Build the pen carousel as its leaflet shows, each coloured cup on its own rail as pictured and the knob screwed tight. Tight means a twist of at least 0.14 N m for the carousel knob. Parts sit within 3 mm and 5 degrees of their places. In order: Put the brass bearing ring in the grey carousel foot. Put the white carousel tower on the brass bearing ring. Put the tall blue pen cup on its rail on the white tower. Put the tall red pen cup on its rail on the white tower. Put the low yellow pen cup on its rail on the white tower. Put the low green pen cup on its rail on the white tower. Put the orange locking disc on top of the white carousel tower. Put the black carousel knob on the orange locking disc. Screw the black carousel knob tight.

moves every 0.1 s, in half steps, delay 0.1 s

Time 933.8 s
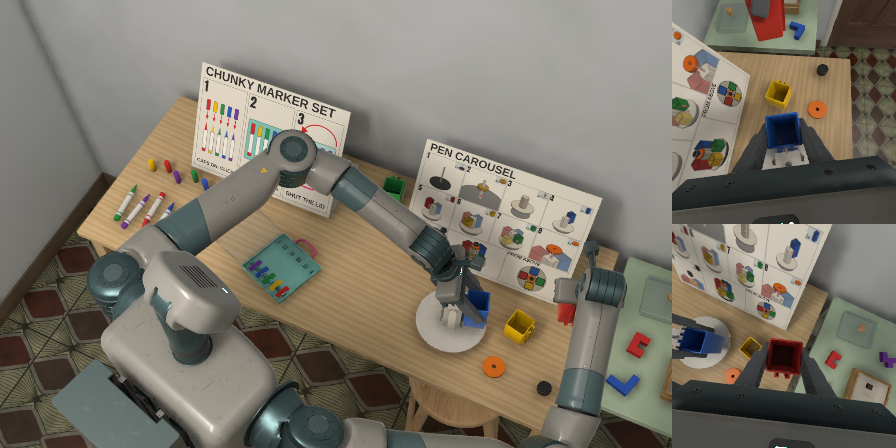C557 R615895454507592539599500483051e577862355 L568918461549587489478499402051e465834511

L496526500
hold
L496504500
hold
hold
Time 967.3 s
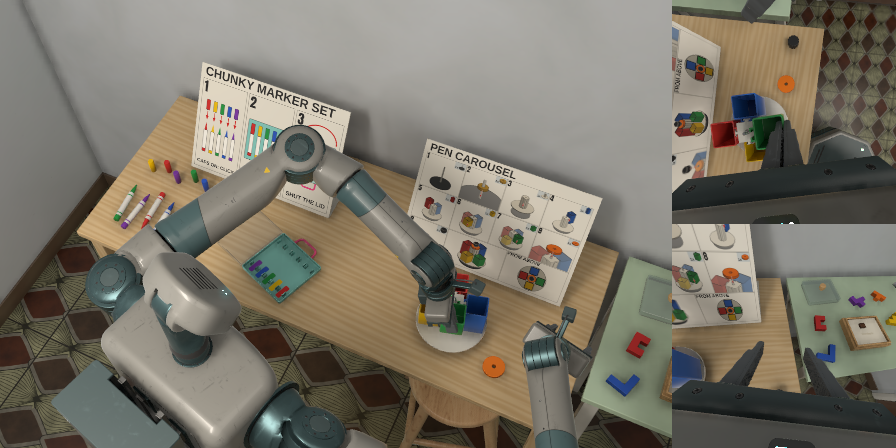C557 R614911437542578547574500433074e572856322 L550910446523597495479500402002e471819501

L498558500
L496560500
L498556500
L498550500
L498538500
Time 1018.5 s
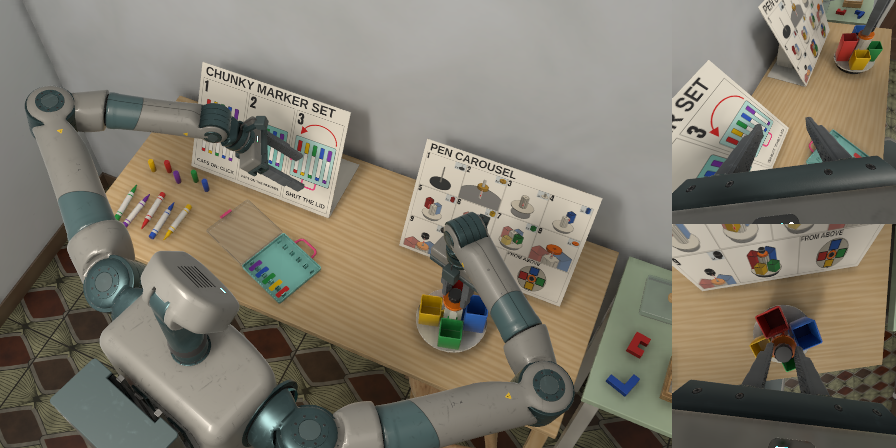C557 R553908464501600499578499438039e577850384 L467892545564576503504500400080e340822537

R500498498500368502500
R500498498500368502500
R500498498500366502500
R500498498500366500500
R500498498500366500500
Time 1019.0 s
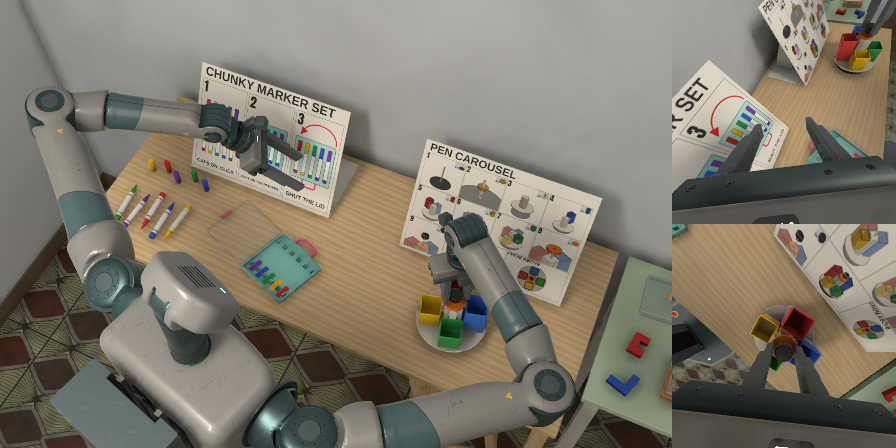C557 R553908465501600500596499529039e577849383 L467892545564576503504500400080e340822537

R498498498500366500500
R498498498500366500500e500490504
R498498498500366500500
R498498498500366500500
R500498498500366502500
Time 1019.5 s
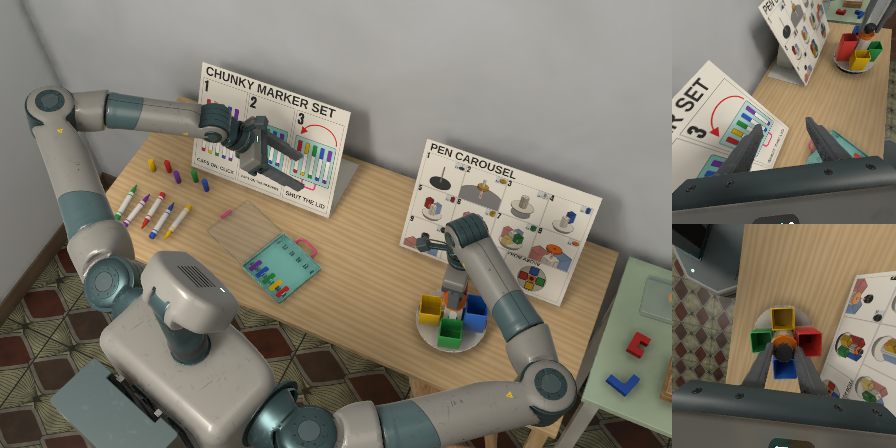C557 R553908465500600501529499596039e578847383 L467892545564576503504500400080e341822537

R500498498500366502500
R500498498500368500500
R498500496500368500500
R498500496500366500500
R500498498500368500500
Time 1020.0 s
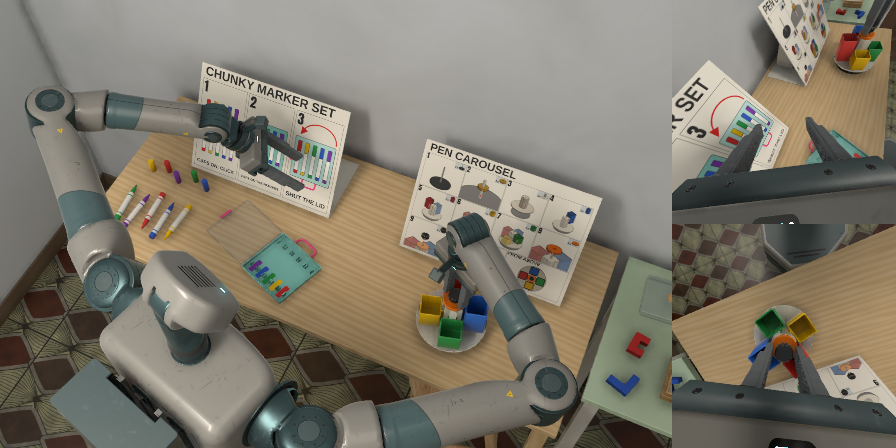C557 R553908465499600500438499578039e578846383 L467892545564576503504500400080e341822537

R500498498500382500500e500492506
R500498498500402500500
R498498498500438500500
R498498498500468500500
hold
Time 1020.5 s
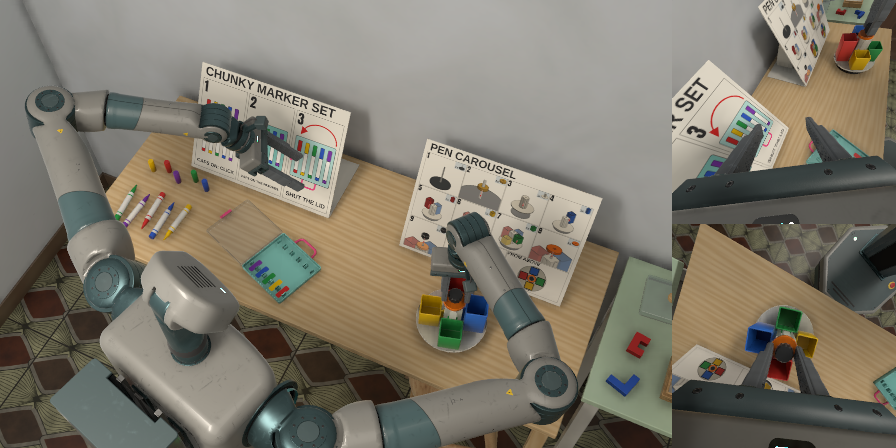C557 R553908464499600499400499510039e578845383 L467892545564576503504500400080e341822537

R500498498500498500461
hold
hold
hold
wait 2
R500498498500528498500
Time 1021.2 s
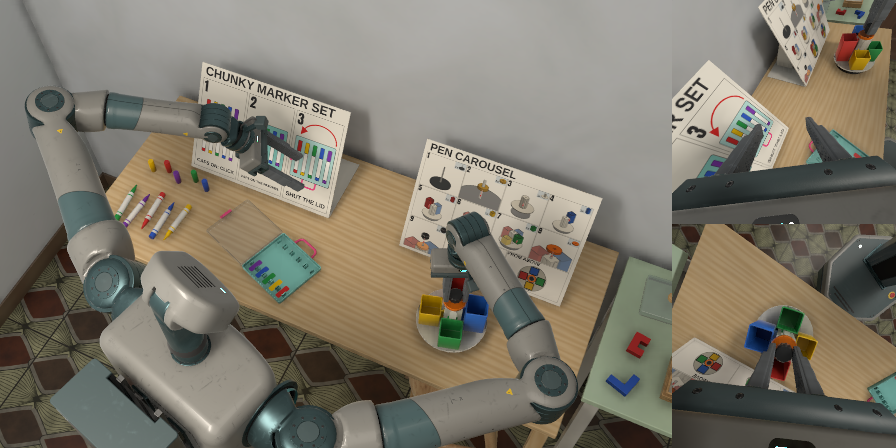C557 R553908465499600499400499505031e578845383 L467892545564576503504500400080e340822537

R500498498500556498500
R500498498500592498500
R500498498500614498500
R500498498500626498500
R500498498500632498500e500502500
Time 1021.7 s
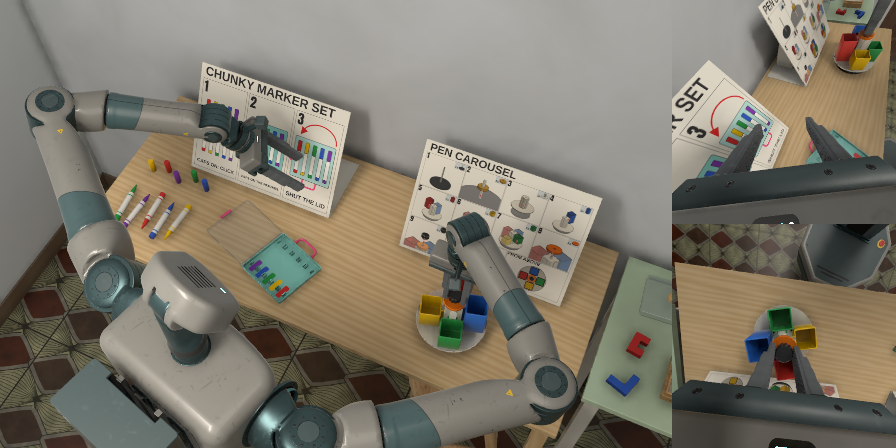C557 R553908465499600500417499555031e578846383 L467892545564576503504500400080e341822537

R500498498500634498500
R500498498500634498500
R500498498500634498500
R500498498500634500500
R500498498500634500500
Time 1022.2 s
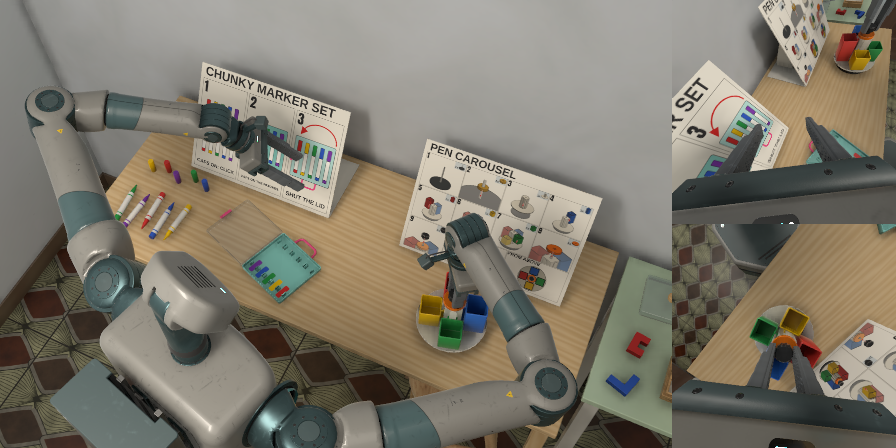C557 R553908465500600500498500600031e578847383 L467892545564576503504500400080e340822537

R500498498500634500500
R500498498500634500500e500500502
R500498498500634500500
R500498498500634498500
R500498498500634498500
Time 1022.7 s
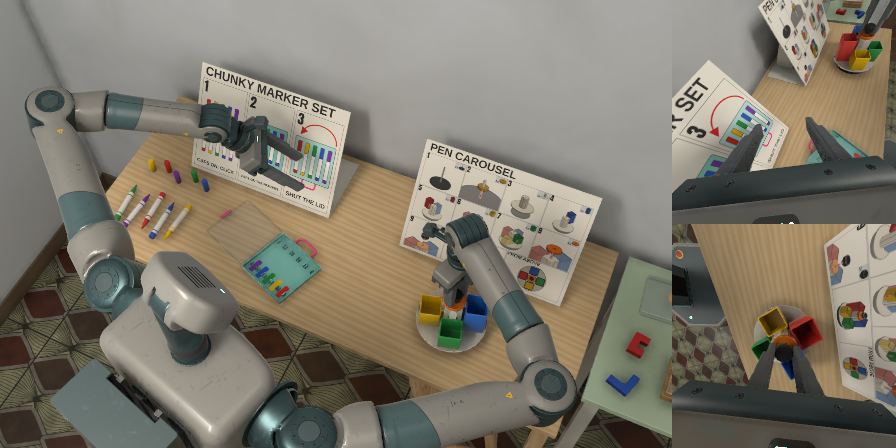C557 R553908465500600500582500557031e578848383 L467892545564576503504500400080e340822537

R500498498500634500500
R500498498500634500500
R500498498500634498500
R500498496500634498500
R500498496500634498500
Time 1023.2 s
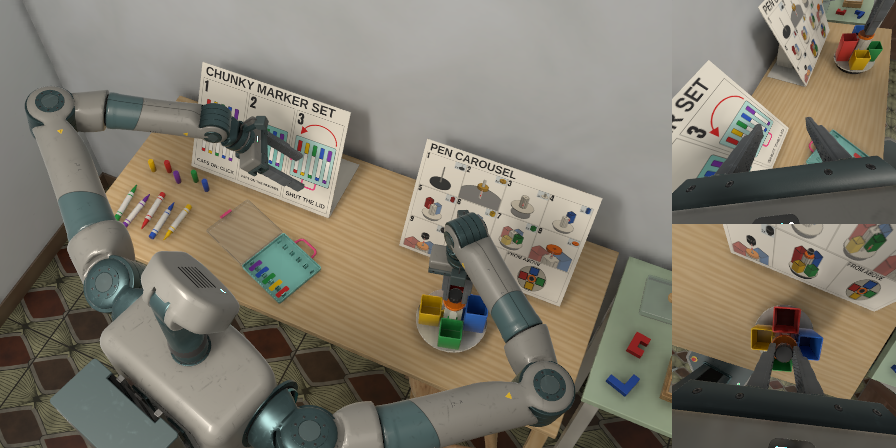C557 R553908465501600500593499464031e577849384 L467892545564576503504500400080e340822537

R500498496500632498500
R500498496500632498500
R500498496500634498500
R500498496500634498500e498506506
R500498496500634500500
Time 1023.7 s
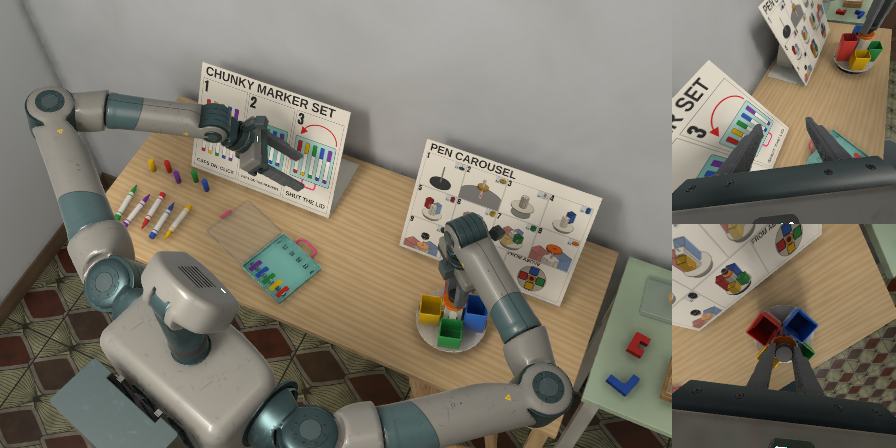C557 R553908465500600500523499403031e577852384 L467892545564576503504500400080e340822537

R500498498500634500500
R500498498500632500500
R500498498500618500500
R500498498500598500500
R500498496500562500500
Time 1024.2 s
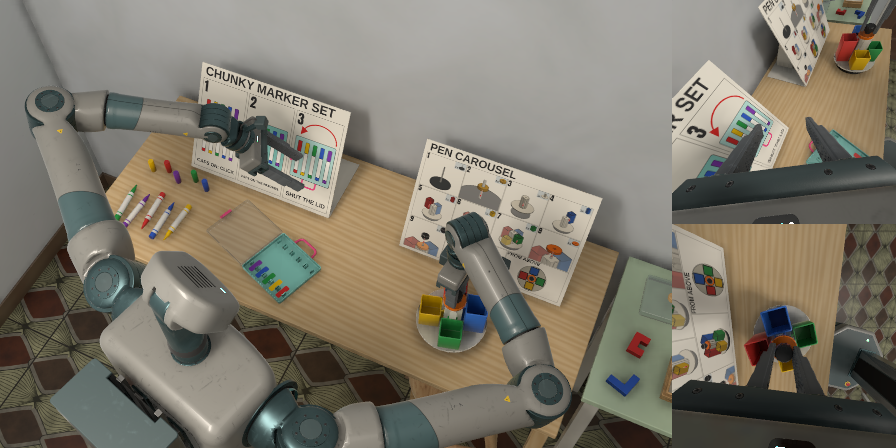C557 R553908465500600499436499423031e576854384 L467892545564576503504500400080e340822537

R500498496500532498500
hold
hold
hold
hold
R500498498500472500515
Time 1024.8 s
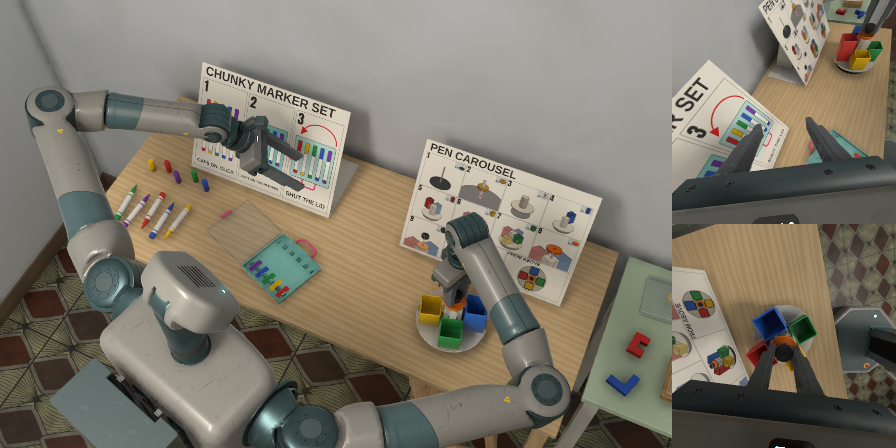C557 R553908465500600499422499438031e576855384 L467892545564576503504500400080e340822537

R500498498500442500508
R500498498500408500500
R500498498500386500500
R500498498500374500500
R500500498500368500500e502484502
